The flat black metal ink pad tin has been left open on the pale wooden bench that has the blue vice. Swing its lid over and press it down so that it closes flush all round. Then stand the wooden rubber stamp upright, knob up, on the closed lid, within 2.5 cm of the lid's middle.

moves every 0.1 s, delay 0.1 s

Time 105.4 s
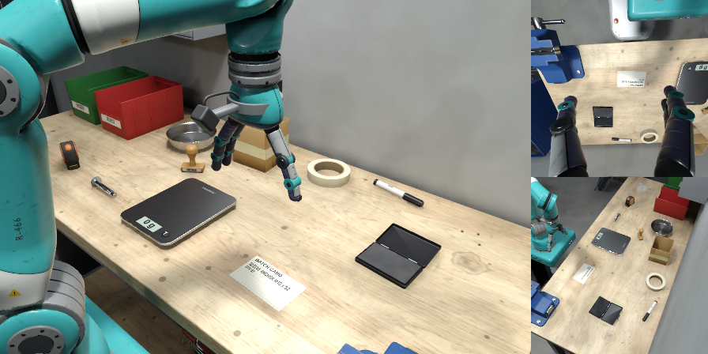C530 R495568365500600500423500564106t500437622i510562623m490562623e436529342

hold
Rt500497499i500503499m500503499
Rt500489494i500512494m500512494
Rt500479486i500522486m500522486
Rt500475480i500526480m500526480
Rt500480482i500521482m500521482
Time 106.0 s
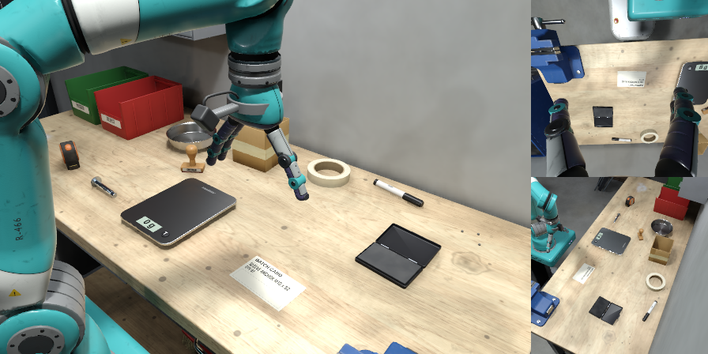C530 R495568365500600500423500564106t500418611i510581613m490581613e436529342

Rt500488488
hold
hold
R501501501500501500500t500500499i500502498m500502498
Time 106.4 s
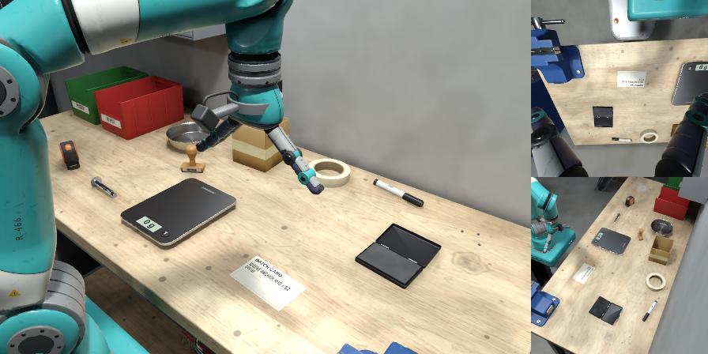C530 R495568365500600500423500564106t500407599i510590604m490590604e436529342

R507504504501508499500t500505505i500498502m500498502
R514508509503515498500
R522512513505523497500
R527515516506530496500i500497503m500497503
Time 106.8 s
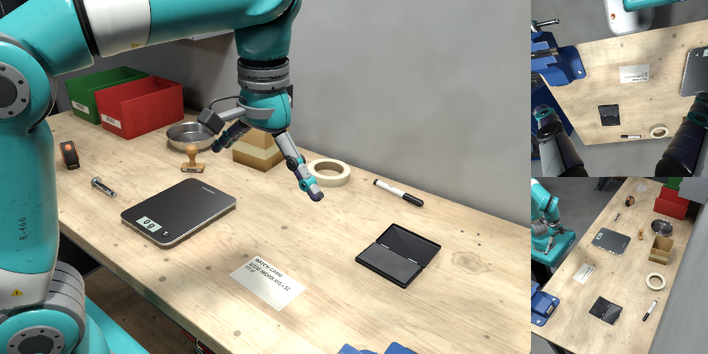C530 R501571369503600504439499579106t500413606i510589606m490589606e439530344

R529517518507533496500i500497503m500497503
R530518519508534497500t500497497i500499501m500499501
R531518520509535497500t500499499i500498501m500498501
R532518520510534498500t500499499i500501499m500501499
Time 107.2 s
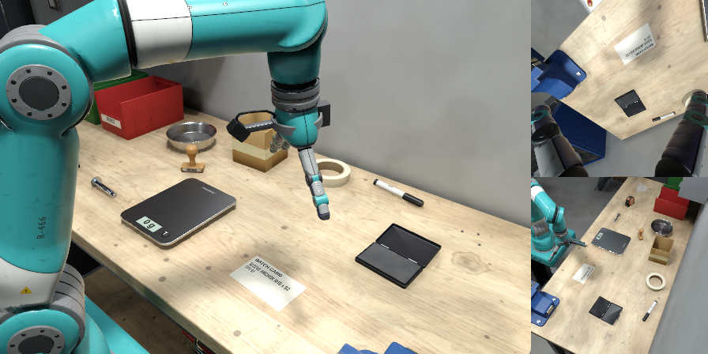C530 R514579377511599511485491598106t500411604i510586608m490586608e447532347

R531518519511534498500t500503502i500499500m500499500
R531518519512534499500t500503502
R531518519512534500500t500501500i500499500m500499500
R532518519513534500500t500508507i500493506m500493506
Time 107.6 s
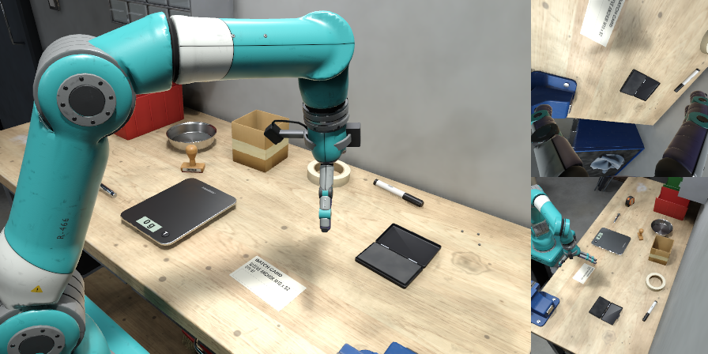C530 R528587385519596519534475591106t500414606i510585609m490585609e456535350

R532518520514533501500t500501500i500498501m500498501
R531518519514533502500t500501500i500501499m500501499
R531518519515533502500t500498498
R532518520516532503500
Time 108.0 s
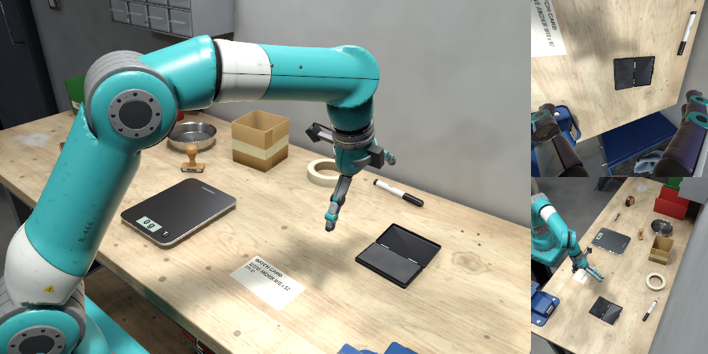C530 R541595394527592527572462558106t500415607i510584609m490584609e465540354

R532518519516531504500
R532519519517531504500
R531519519518531505500
R531519519518531506500
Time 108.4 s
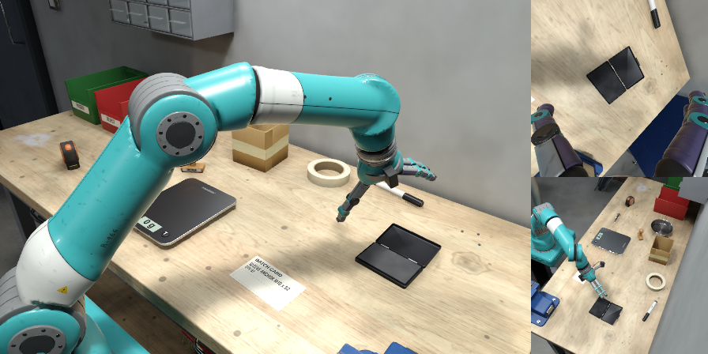C530 R555603402534587535591460509106t500415607i510584609m490584609e475548358

R530521519518530506500
R529524519519529507500
R527526518520529507500
R525528516520528507500
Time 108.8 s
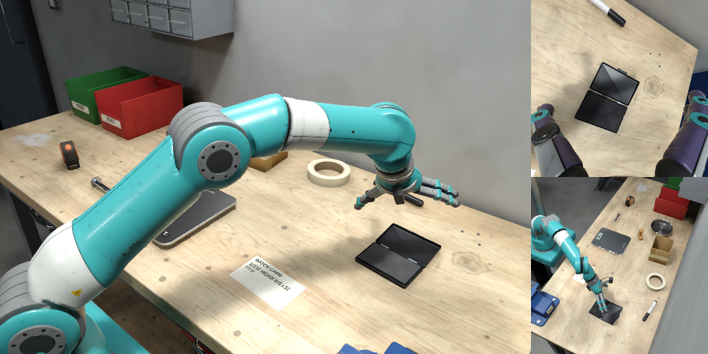C530 R569614411543580542586478454106t500415607i510584609m490584609e483559362

R520529514518523507500
R515528512515518506500
R511523509508510503500
R506517506
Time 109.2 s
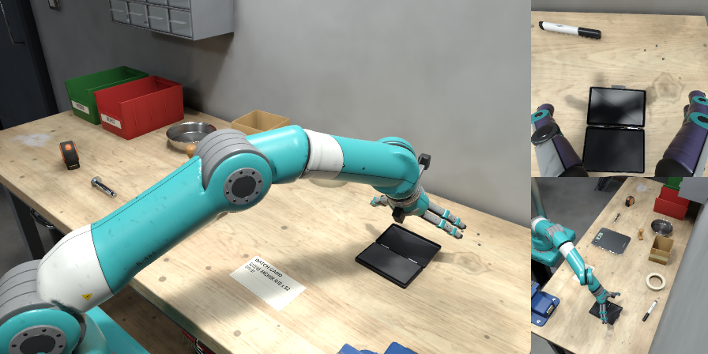C530 R575625416546576545575494434106t500415607i510584609m490584609e489568365

R503509503
R501503501
hold
hold
